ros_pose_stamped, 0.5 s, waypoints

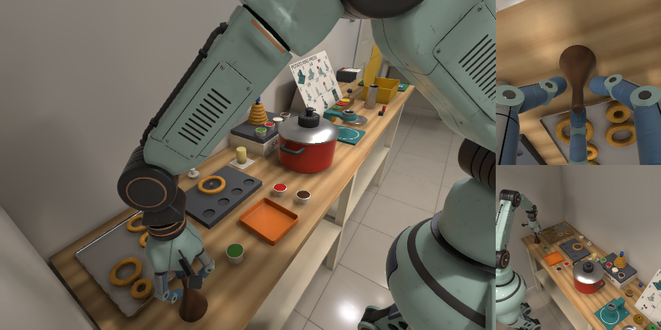R 399 364 94, 0 0 -100, 74 67 0, 28, tips 0 -22 147, 19 11 146, -19 11 146. Base. Camera 114 500 545, 53 -64 -55, -79 -61 -5
pose: {position: {x: 0.3994, y: 0.3645, z: 0.0942}, orientation: {x: -0.406, y: -0.914, z: -0.002, w: 0.001}}
gripper: {position: 0.0279}
thumb: {thumb_x: 0.0000, thumb_y: -0.0221, thumb_z: 0.1469}
index: {index_x: 0.0188, index_y: 0.0109, index_z: 0.1463}
middle: {middle_x: -0.0191, middle_y: 0.0109, middle_z: 0.1463}
base: {forward: 0.0000, left: 0.0000, turn_left: 0.000}

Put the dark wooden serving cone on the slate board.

pose: {position: {x: 0.3995, y: 0.3646, z: 0.0941}, orientation: {x: -0.406, y: -0.914, z: -0.002, w: 0.001}}
gripper: {position: 0.0118}
thumb: {thumb_x: 0.0000, thumb_y: -0.0126, thumb_z: 0.1461}
index: {index_x: 0.0115, index_y: 0.0071, index_z: 0.1464}
middle: {middle_x: -0.0119, middle_y: 0.0072, middle_z: 0.1463}
base: {forward: -0.0002, left: 0.0000, turn_left: 0.000}
